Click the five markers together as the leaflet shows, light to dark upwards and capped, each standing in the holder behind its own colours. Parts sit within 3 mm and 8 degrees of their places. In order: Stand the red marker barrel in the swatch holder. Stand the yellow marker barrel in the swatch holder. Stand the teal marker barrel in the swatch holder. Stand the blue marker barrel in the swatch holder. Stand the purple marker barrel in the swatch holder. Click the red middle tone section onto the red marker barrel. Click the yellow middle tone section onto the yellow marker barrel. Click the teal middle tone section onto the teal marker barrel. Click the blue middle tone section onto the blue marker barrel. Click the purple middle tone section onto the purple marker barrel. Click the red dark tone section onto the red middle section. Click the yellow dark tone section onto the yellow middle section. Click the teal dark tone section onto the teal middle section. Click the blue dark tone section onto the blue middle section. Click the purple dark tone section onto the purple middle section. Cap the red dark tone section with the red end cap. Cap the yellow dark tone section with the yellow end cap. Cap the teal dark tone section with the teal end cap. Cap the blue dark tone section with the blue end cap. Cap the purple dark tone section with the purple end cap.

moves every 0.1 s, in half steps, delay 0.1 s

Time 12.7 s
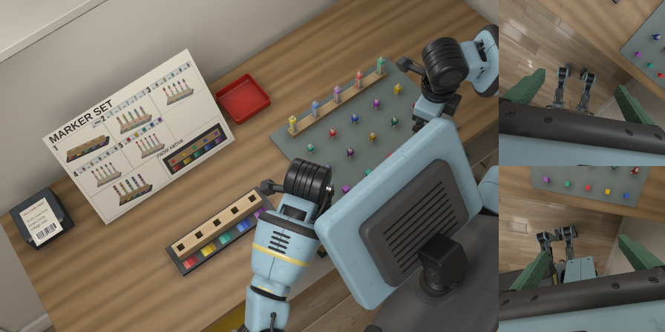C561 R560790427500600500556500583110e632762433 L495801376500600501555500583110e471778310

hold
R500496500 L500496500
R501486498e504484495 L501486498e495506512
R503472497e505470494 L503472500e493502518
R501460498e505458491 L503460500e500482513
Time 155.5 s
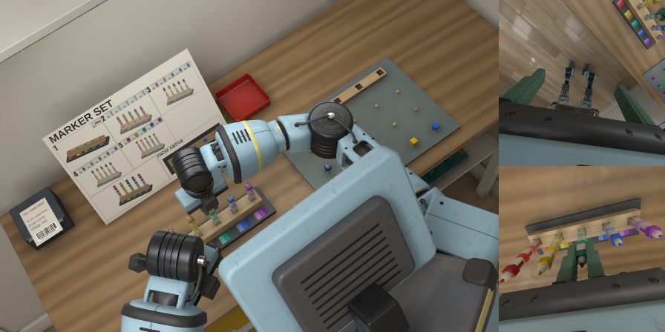C561 R433837405500600502583499556015e508789427 L445766332500600501545499589110e436742262

hold
hold
hold
R500506500
R500510500500500500517
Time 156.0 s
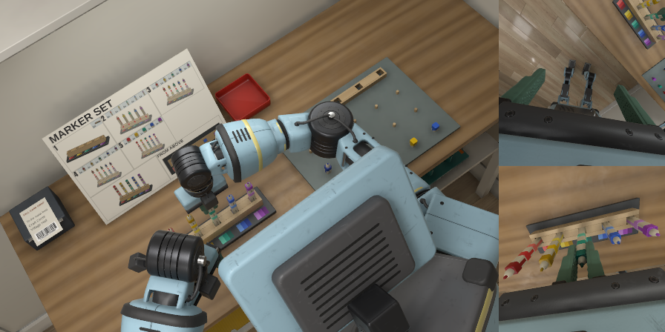C561 R434836405500600502583499556015e508789427 L445766332500600501545499589110e436742262

R500508500
hold
hold
R500496500
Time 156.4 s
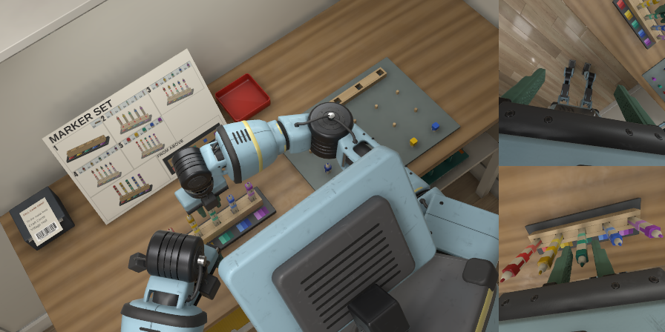C561 R434838405500600502583499556032e508790427 L445766332500600501545499589110e436742262

R500476500
R504454501
R518434509
R539428518
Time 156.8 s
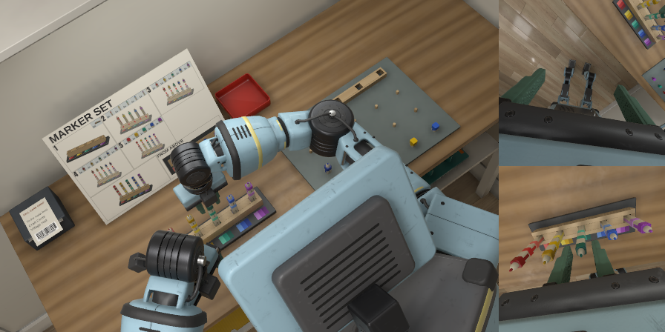C561 R435829406500600502583499556032e509786428 L445766332500600501545499589110e436742262

R563450532e553476536
R584480542e574488547
R592502548
R593514546
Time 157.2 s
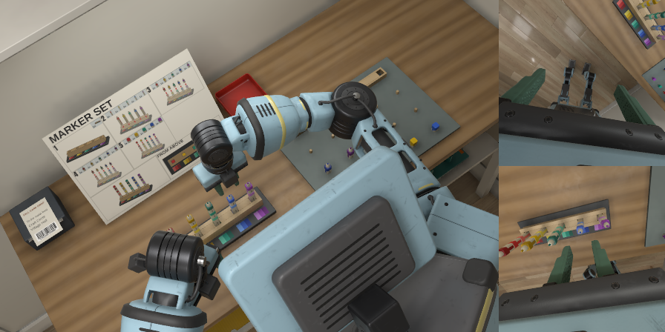C561 R449822413500600502583499556032e519783434 L445766332500600501545499589110e436742262

R593520546
R591524545
R588526545
R590526546
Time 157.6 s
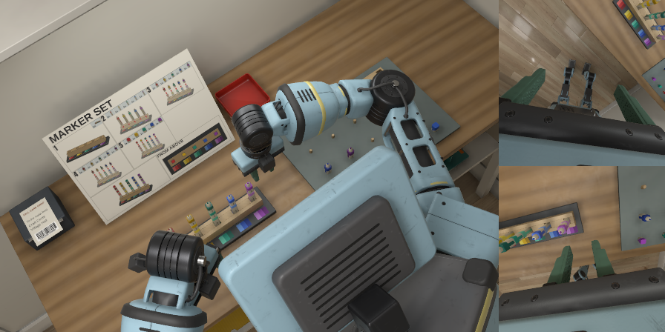C561 R472827424500600502583499556032e545787444 L445766332500600501545499589110e436742262

R588528545
R590530544
R587536544
R584542542
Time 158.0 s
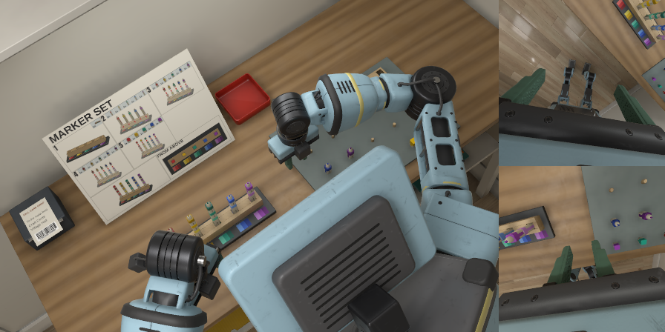C561 R492834434500600501583499556032e568790444 L445766332500600501545499589110e436742262

R576552538
R565560533
R545564523
R525560513
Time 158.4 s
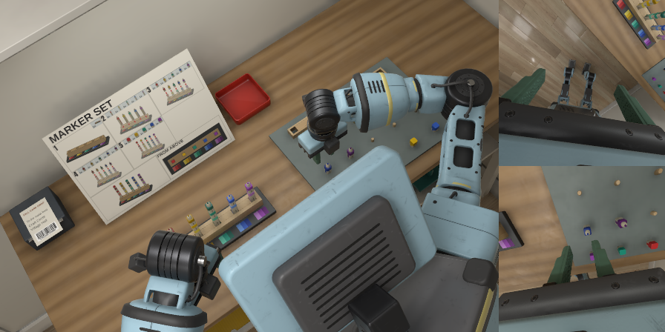C561 R505845440500600501583499556032e581790442 L445766332500600501545499589110e436742262

R510548507
R503532502
R500516500
hold
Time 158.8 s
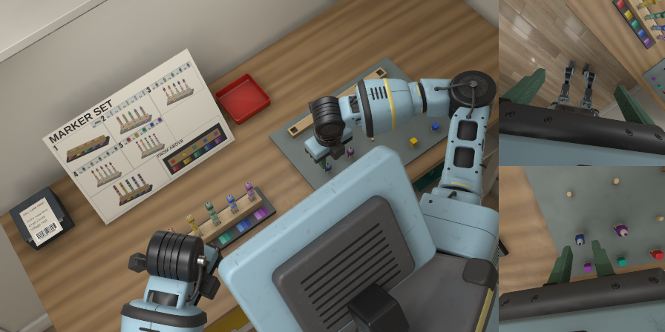C561 R507854441501600501583499557032e584791441 L445766332500600501545499589110e436742262

R498500499
hold
hold
hold
R499522502498500499500
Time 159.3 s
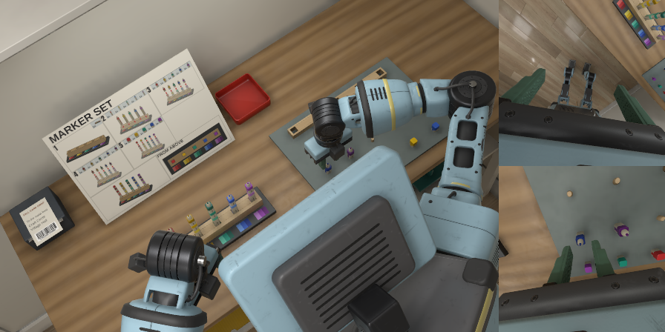C561 R507854441500600501583499556032e584791441 L445766332500600501545499589110e436742262

R496544502
R496550502
R499542502
R500532500
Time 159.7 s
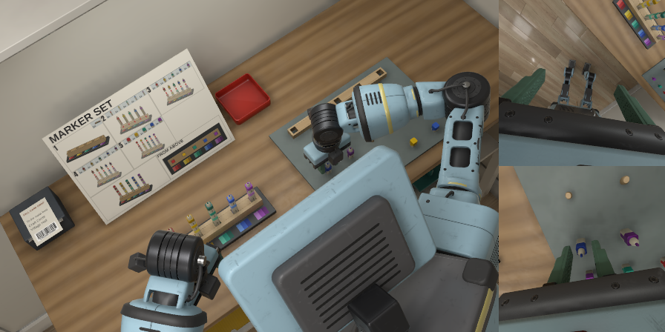C561 R506863441501600500582499557032e582793441 L445766332500600501545499589110e436742262

R500522500
R500512500
hold
hold
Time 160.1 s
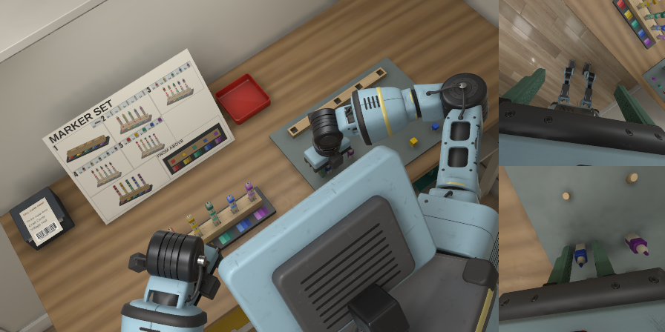C561 R507867441501600500582499557032e582794442 L445766332500600501545499589110e436742262

R500500500500500500468
hold
hold
hold
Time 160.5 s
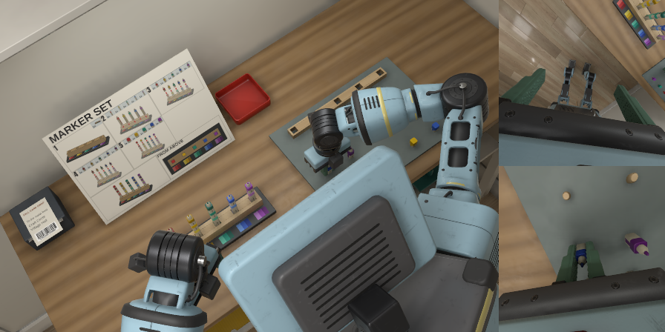C561 R507867441501600500582499557015e582794442 L445766332500600501545499589110e436742262

hold
hold
R500476500
R498450499
R494426495
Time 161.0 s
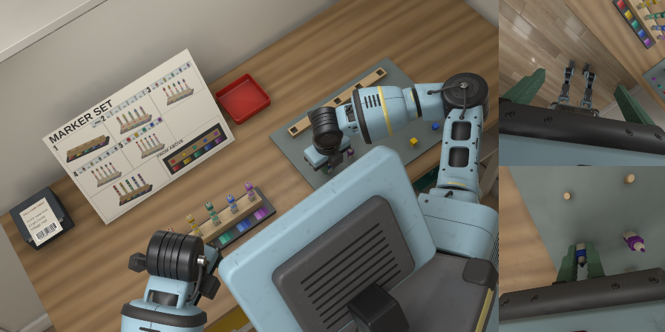C561 R506862441501600500582499557015e583793441 L445766332500600501545499589110e436742262

R484412491
R469410485e473482510
R452418477500500500500e452484512
R437426471
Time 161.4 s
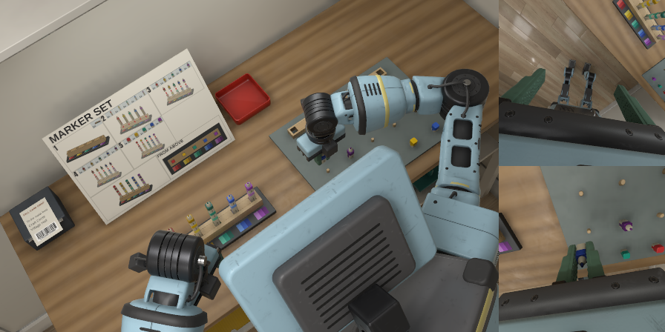C561 R501845439500600501583499556015e580791442 L445766332500600501545500589110e436742262

R429442465
R420454461
R415464460
R411470459
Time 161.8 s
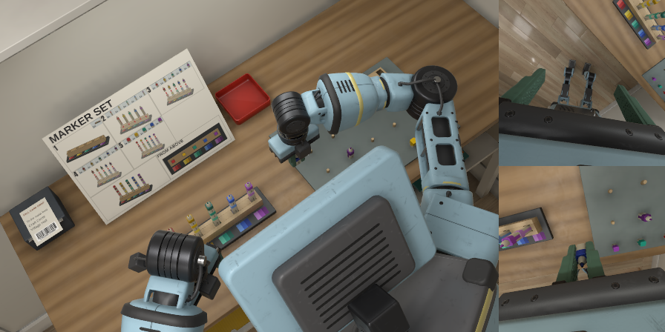C561 R482832430501600501583499556015e557788445 L445766332500600501545500589110e436742262

R409476458
R410480456502500501500
R410484456e408488477
R409488458e410488471
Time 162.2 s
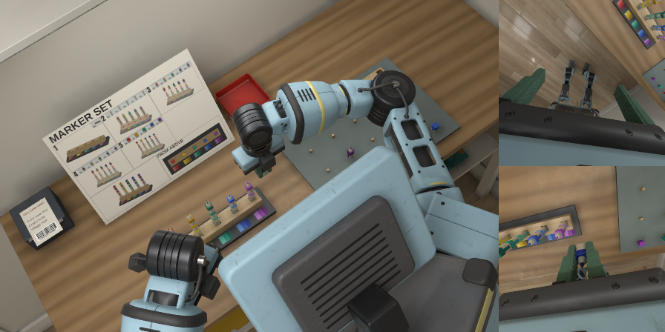C561 R465827422501600501583499556015e541787443 L445766332500600501545500589110e436742262

R414496459e413494466
R430510466e431500469
R448524476e455506477
R471530489
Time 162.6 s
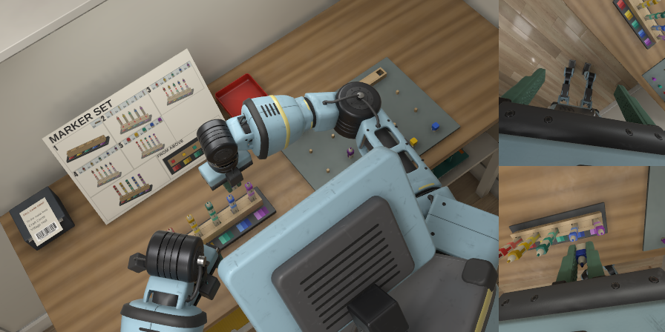C561 R447829414501600502583499556015e520786435 L445766332500600501545499589110e436742262

R492528497
hold
R502504501
R500500500
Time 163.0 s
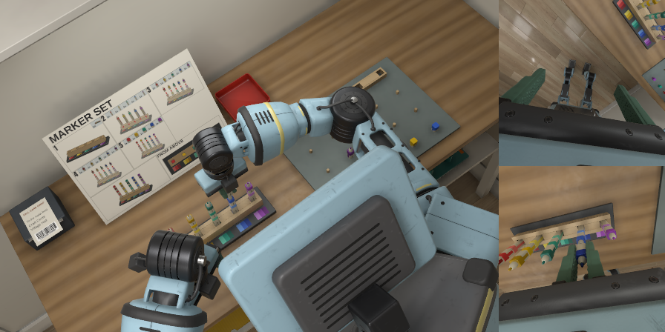C561 R446833413500600502583499556015e519788435 L445766332500600501545500589110e436742262

hold
hold
R498506499
R497510498
R498516499
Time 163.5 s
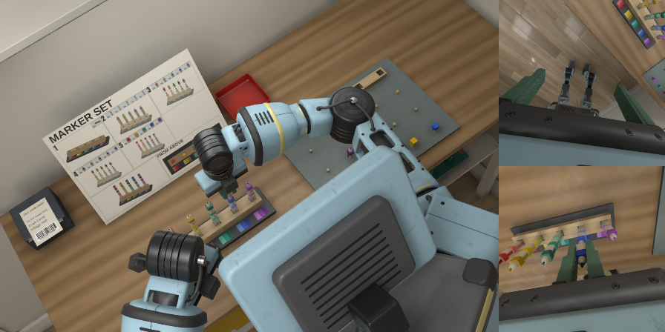C561 R445834413500600502583499556015e519788434 L445766332500600501545499589110e436742262

R500518500
R500518500
R500518500
R500520500
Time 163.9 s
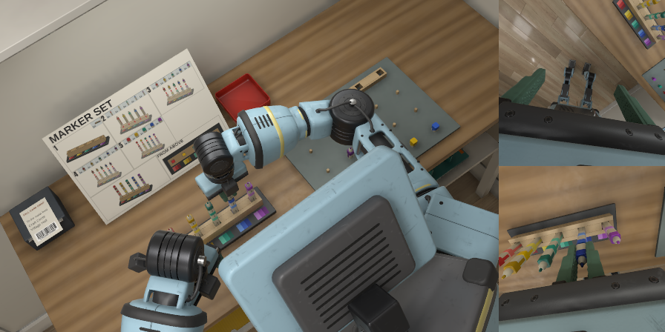C561 R445838413500600502583499556015e519790434 L445766332500600501545499589110e436742262

R500522500
R502522501
R502518501
R502504501
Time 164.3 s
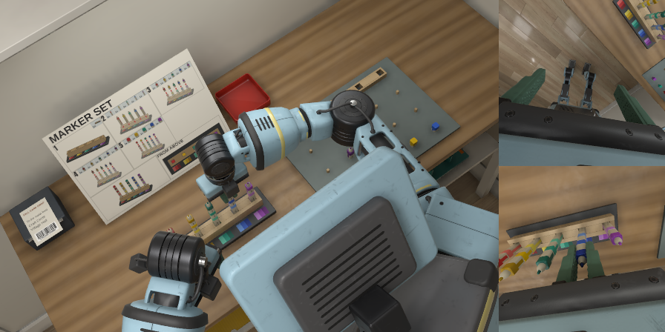C561 R445838413500600502583499556015e519791434 L446766332500600501545499589110e436742262

R502490501
R499488502
hold
hold
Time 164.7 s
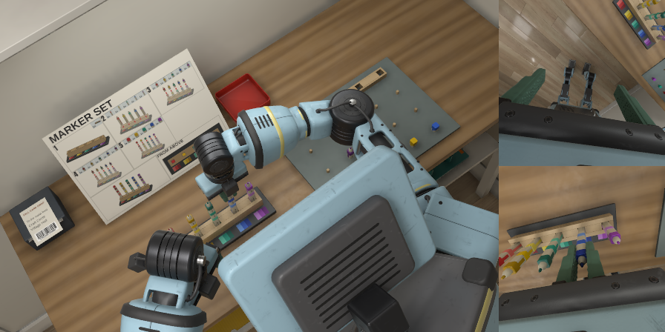C561 R445837413500600502583499556015e519790434 L445766332500600501545499589110e436742262

hold
hold
R500506500
R500510500500500500517
R500508500
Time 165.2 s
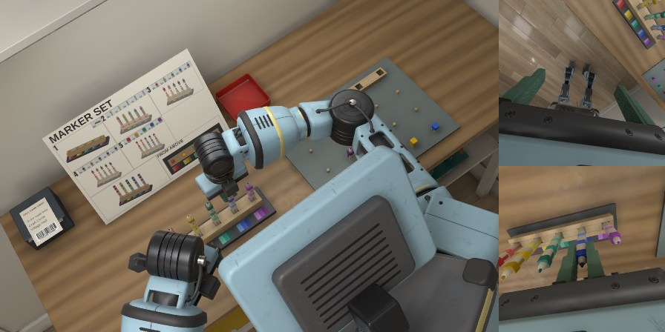C561 R445838413500600502583499556015e519791434 L445766332500600501545499589110e436742262

hold
hold
R500498500
R500478500
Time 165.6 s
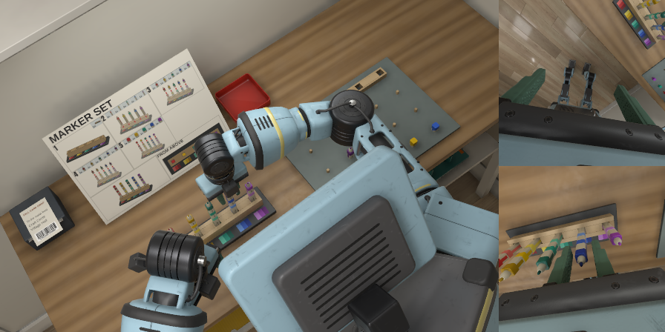C561 R445838413500600502583499556032e519791434 L445766332500600501545499589110e436742262

R504452501e502472501
R518434509
R540432520
R565458533
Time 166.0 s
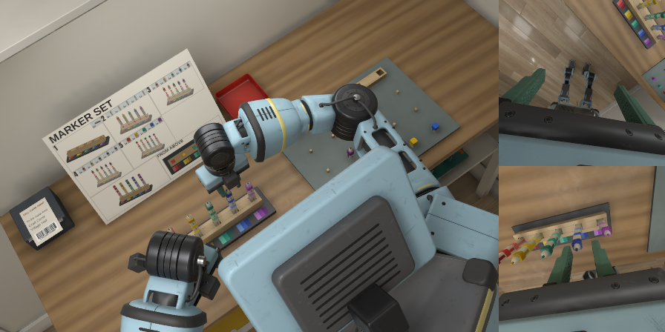C561 R450825415500600502583499556032e523785436 L445766332500600501545499589110e436742262

R582490543
R590514549
R587522547
R586528546e596508521
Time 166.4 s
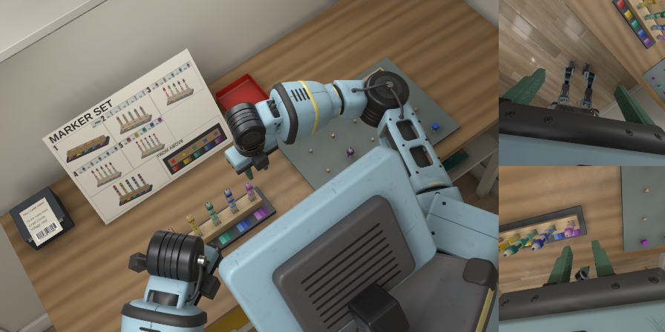C561 R468826425500600502583499556032e542787443 L445766332500600501545499589110e436742262

R586532546
R586534546
R587534544
R587534544
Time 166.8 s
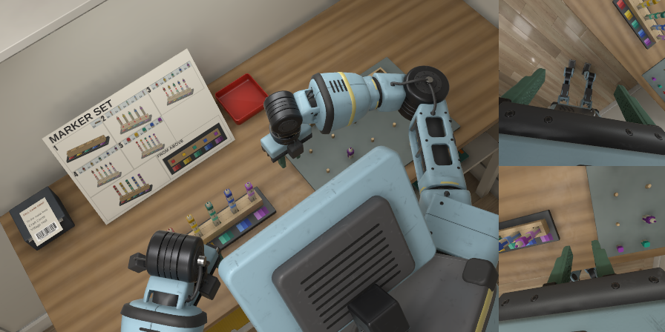C561 R488834435500600501583499556032e564789445 L445766332500600501545499589110e436742262

R586534546
R584536544
R584536544
R582538543
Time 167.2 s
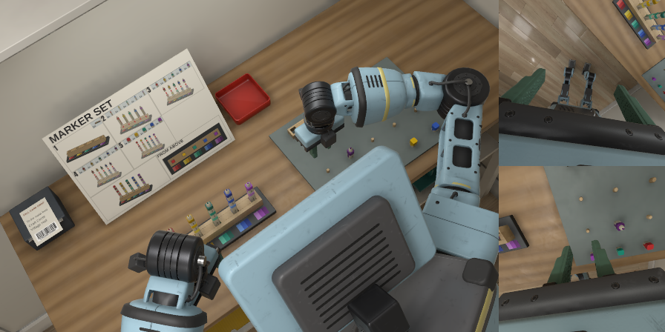C561 R507841444500600501583499556032e584789441 L445766332500600501545499589110e436742262

R578542542
R564542535
R547540524
R525536513
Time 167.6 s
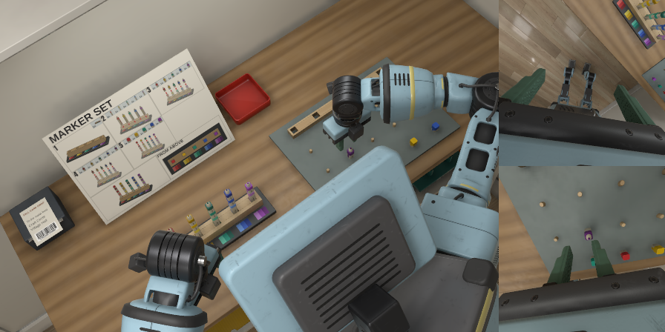C561 R521850451500600501583499556032e597788436 L445766332500600501545499589110e436742262

R508528506
R502516501
hold
hold
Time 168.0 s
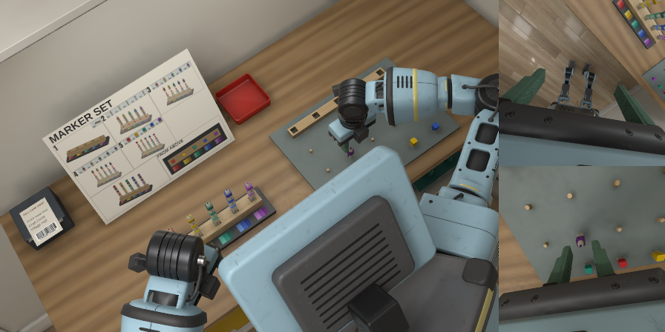C561 R522854452501600501583499556032e597788436 L445766332500600501545499589110e436742262

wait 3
R500522500
R498544499
R498550499
R500544500
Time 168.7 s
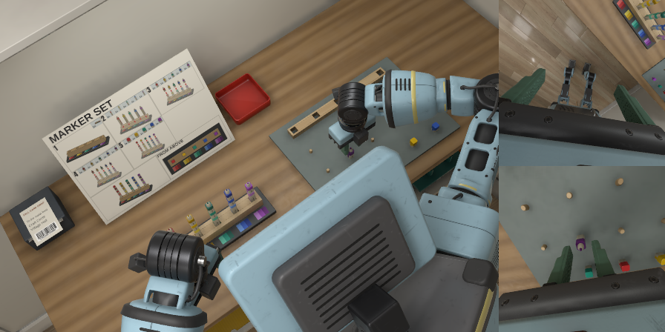C561 R522859452501600501583499556032e596788436 L445766332500600501545499589110e436742262

R499534502
R500522500
R500512500
R500504500
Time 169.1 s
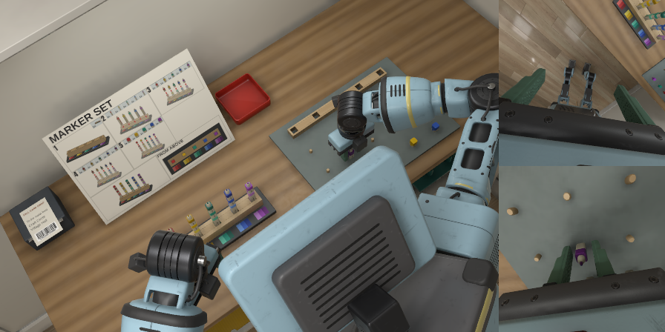C561 R522867452501600501583499556032e595789437 L445766332500600501545499589110e436742262

hold
R500498500500500500468
hold
R500500500
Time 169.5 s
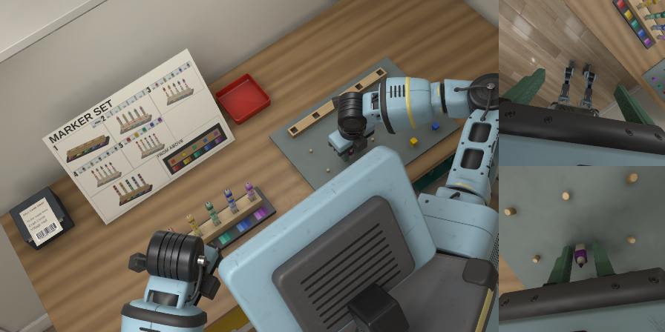C561 R522867452501600501583499556026e595789437 L445766332500600501545499589110e436742262

hold
hold
hold
R498476499
R494448495
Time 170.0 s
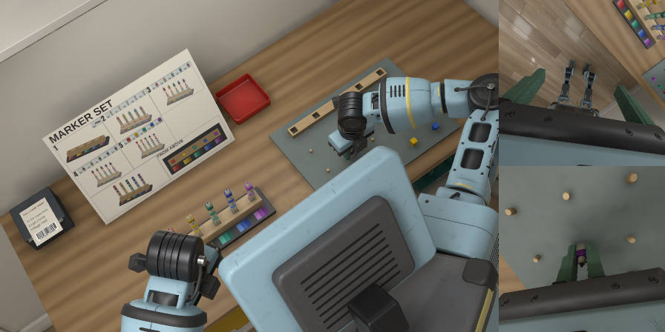C561 R522867452500600501583499556015e595789437 L445766332500600501545499589110e436742262

R467436483
R440434471
R420440461
R412448458e421506529
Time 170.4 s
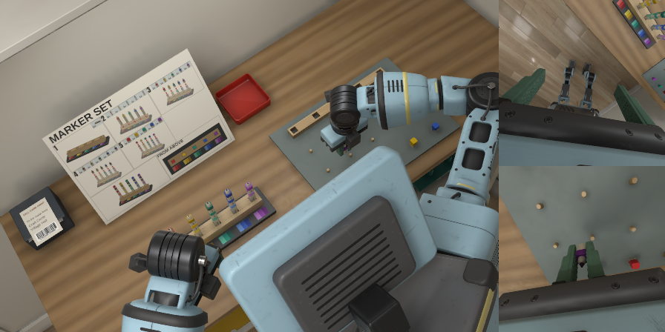C561 R515854448500600501583499556015e591790438 L446766332500600501545500589110e436742262

R410452456
R410452456
R413458456
R410458456
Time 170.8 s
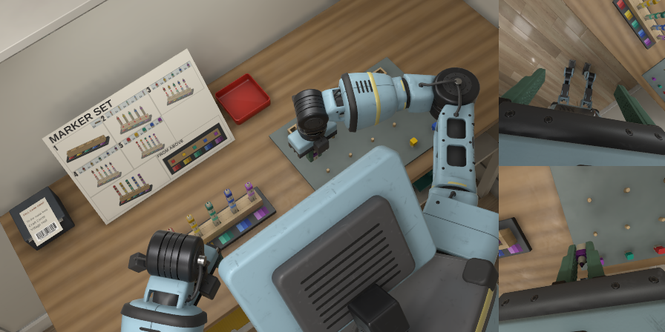C561 R495843439501600501583499556015e573790444 L445766332500600501545500589110e436742262

R410458456
R409458455
R410460456e402482488
R415466457e409480482
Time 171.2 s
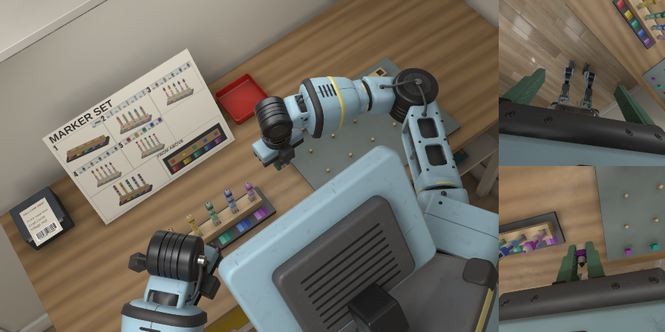C561 R475834430501600501583499556015e550789444 L445766332500600501545500589110e436742262

R421478462e418488480
R437498468e435496480
R465514484
R488524496
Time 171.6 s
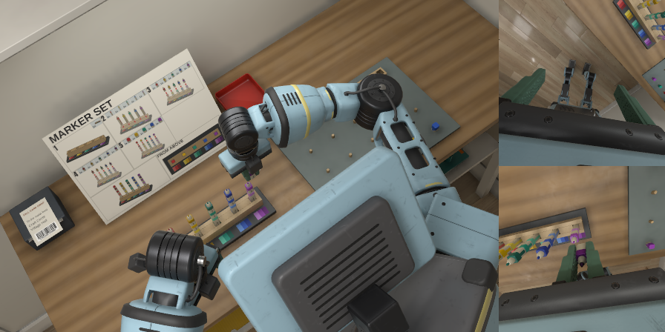C561 R458829422501600501583498556015e532786440 L445766332500600501545500589110e436742262

R500520500
hold
hold
hold
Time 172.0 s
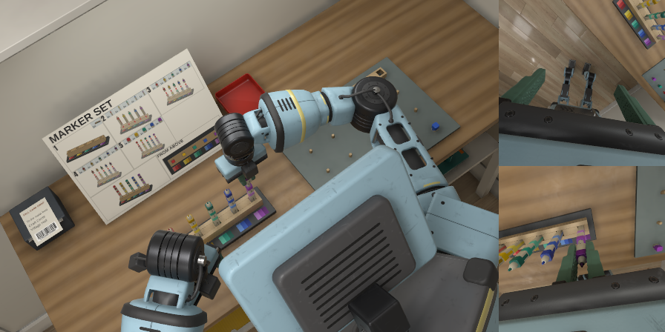C561 R457833421500600502583499556015e531788440 L445766332500600501545499589110e436742262

hold
R498506499
R497510498
R498514499
R500518500
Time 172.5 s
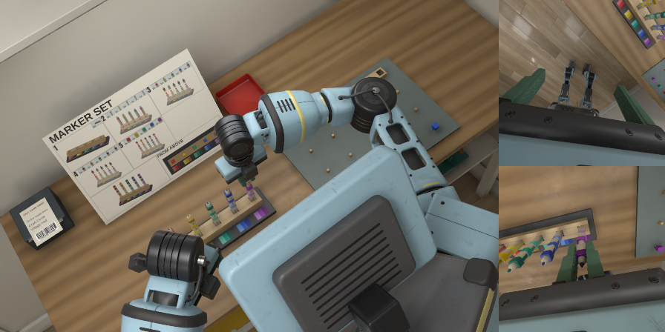C561 R457834421500600502583499556015e531789440 L445766332500600501545499589110e436742262

R500520500
R499518502
R499520502
R500522500
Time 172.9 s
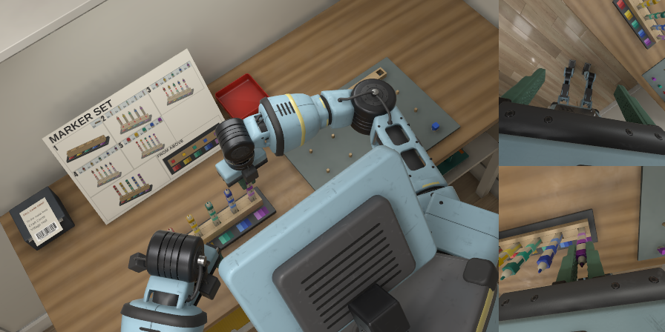C561 R456838421500600502583499556015e531790440 L445766332500600501545499589110e436742262

R501522498
R502518501
R500504503
R502490501
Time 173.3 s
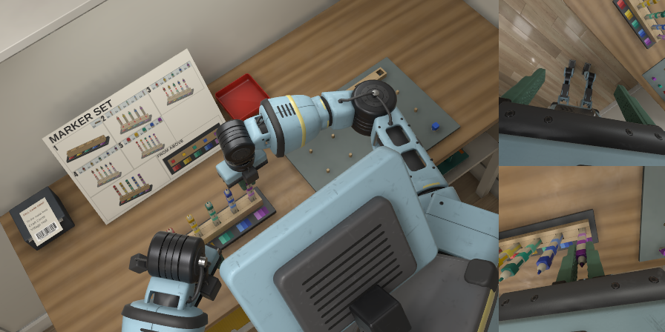C561 R456838421500600502583499556015e531790440 L446766332500600501545499589110e436742262

R500488500
hold
hold
hold
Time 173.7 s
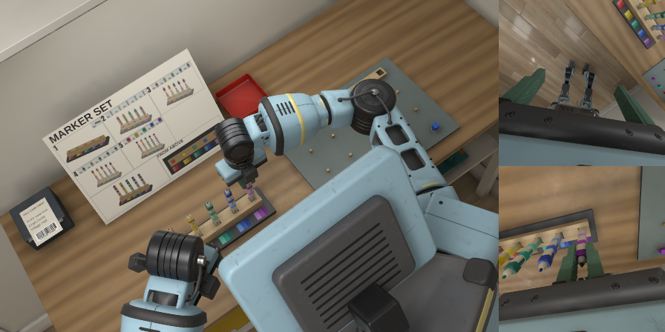C561 R456836421500600501583499556015e531790440 L445766332500600501545499589110e436742262

hold
R500506500
R500510500500500500517
R500508500
hold
